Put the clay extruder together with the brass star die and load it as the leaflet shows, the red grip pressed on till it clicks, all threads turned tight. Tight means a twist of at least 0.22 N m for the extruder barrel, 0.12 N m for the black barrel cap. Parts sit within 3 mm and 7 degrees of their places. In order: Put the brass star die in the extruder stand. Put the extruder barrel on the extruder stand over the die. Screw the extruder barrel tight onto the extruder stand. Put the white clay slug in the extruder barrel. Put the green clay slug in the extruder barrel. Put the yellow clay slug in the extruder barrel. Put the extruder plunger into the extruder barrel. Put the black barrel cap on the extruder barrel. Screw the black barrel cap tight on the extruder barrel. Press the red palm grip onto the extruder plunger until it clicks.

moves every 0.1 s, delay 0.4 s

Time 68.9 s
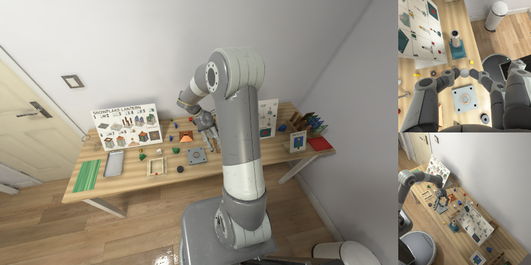C550 R530663386557582497496499400019t500478676i530608670m500520678r470606671e520539325

R537510505501481500500
R534511504501482500500
R531512504501482500500
R528513503501481500500
R525514503500482500500
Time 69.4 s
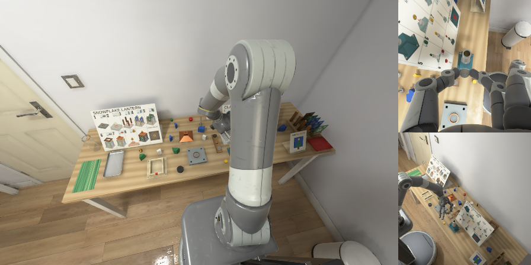C550 R552666390554582517531499405019t500478676i530608670m500520678r470606671e529533317

R519514502500482500500
R513515501501483500500
R507516500501489500500
R502515500500495500500
R499510501500498500500
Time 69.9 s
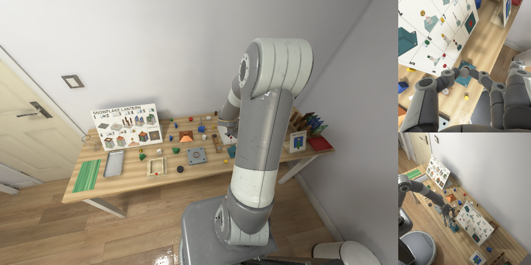C550 R568673392545582535561500421019t500478676i530608670m500520678r470606671e535532315

hold
hold
hold
hold
hold
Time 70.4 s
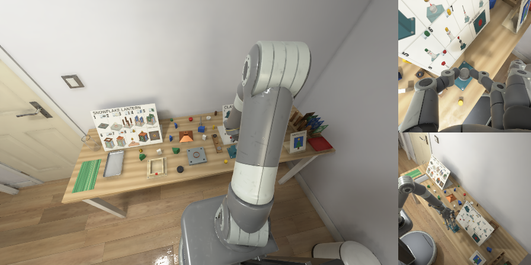C550 R570680392540582541573500431019t500478676i530608670m500520678r470606671e538535319

R500501498504500497500
R500503498507500493500
R499504498510500491500
R497505498511500490500
R497504499509500492500
R498503500505500495500
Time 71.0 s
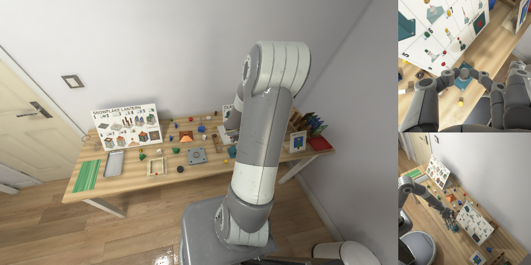C550 R570680393540581542572500431019t500478676i530608670m500520678r470606671e538535320

R499503499
R499502498501500499500
R498500498
R498500498500500500500
R499500499499500502500
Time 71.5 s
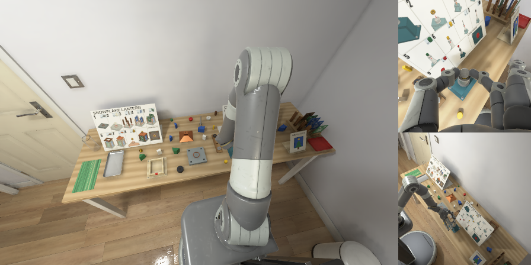C550 R570682392552566554573500431019t500478676i530608670m500520678r470606671e536540328

R501500500497500503500
R502501502493500506500
R503501503491500508500
R503502502491500509500
R502501502492500508500
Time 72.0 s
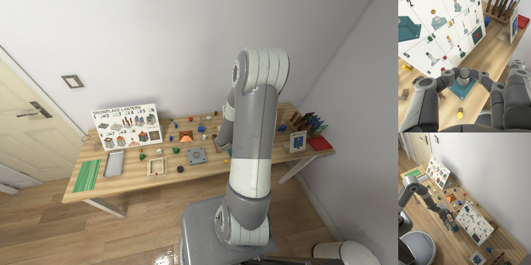C550 R569682391551566554572500431019t500478676i530608670m500520678r470606671e535541328

R501500502495500505500
hold
hold
hold
Rt500502500i500503498m500496499
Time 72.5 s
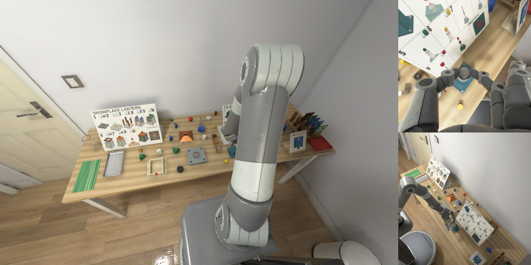C550 R570683392542579544572500431019t500478676i530608670m500520678r470606671e538537323

Rt500501500i500501500m500499500
Rt500498500m500502500
Rt500497500m500503500
Rt500496500i500499501m500504500
Rt500493500i500504497m500507500r500505497
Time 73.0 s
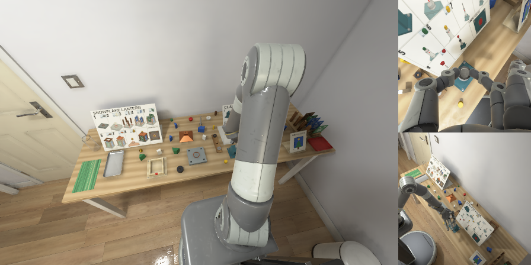C550 R570683392541581543572500431019t500478676i530608670m500520678r470606671e538537323

Ri500510492r500512492
Ri500511492r500514490
Ri500512491r500512490
Ri500508493r500508493
Rr500505495
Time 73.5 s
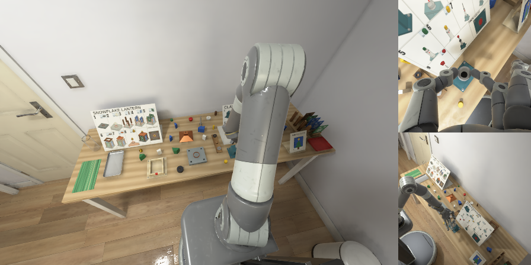C550 R570683392541581543572500431027t500474676i530608670m500524679r470606671e538537323

Ri500504496r500503497
hold
Ri500505496
Ri500505496r500501500
R499494500500499500500t500498500m500501500
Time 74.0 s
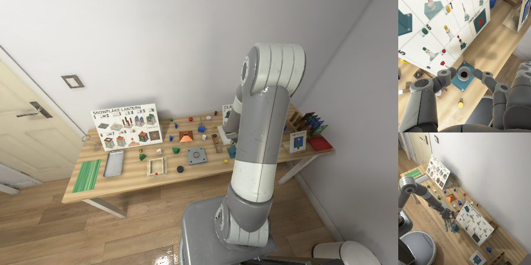C550 R570683392541581543572500431037t500469676i530620661m500529679r470623658e538537323

R498483500500496500500
R490473502500493500500
R478467506500489500500
R467467510500486500500
R462470512500486500500
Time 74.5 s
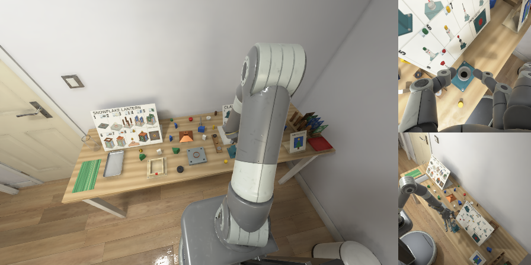C550 R570682392540581543573500431037t500469676i530624658m500529679r470626656e538536321

R458474509501488499500
R454479505502489499500
R454487502502489499500
R458496500502490499500
R462503507502490499500
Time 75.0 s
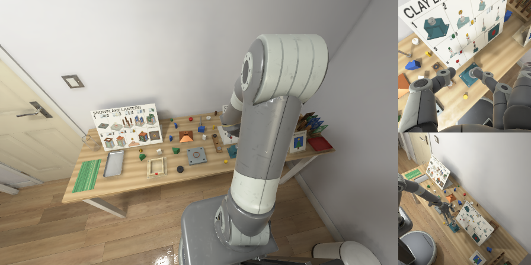C550 R559667396532581550584500446039t500467676i530624658m500530679r470625657e533528306

R460507518502488500500
R460510528501486501500
R463511534500485501500e498512529
R466510537500485500500e500514531
R467510539499485501500
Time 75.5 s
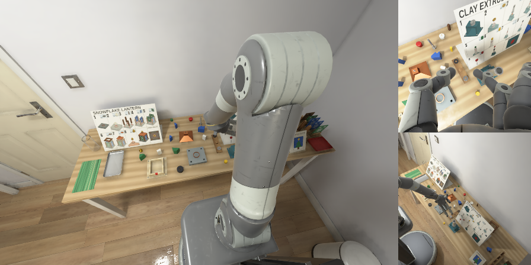C550 R532660399522578559594499466039t500467676i530624658m500530679r470625657e528526301

R468511539499485501500
R468512539499486501500
R467512538499488501500
R465513537500489500500e476523526
R464515536500491500500e468525523
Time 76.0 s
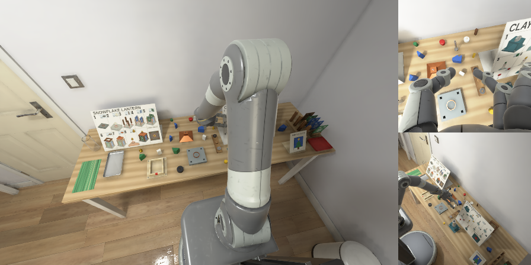C550 R512666417505578562600500493040t500467676i530623658m500530679r470625657e526534317

R464516534500492500500
R462517533500494500500e463531519
R462518532501496500500e461534516
R459520531501497500500e456539513
R458522529
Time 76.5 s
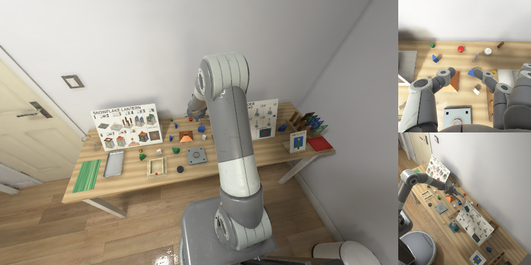C550 R493674437491579560599500515040t500467676i530623658m500530679r470625657e513546331

R460521527
R461522526
R460524525502502501500
R460525525
R462525523
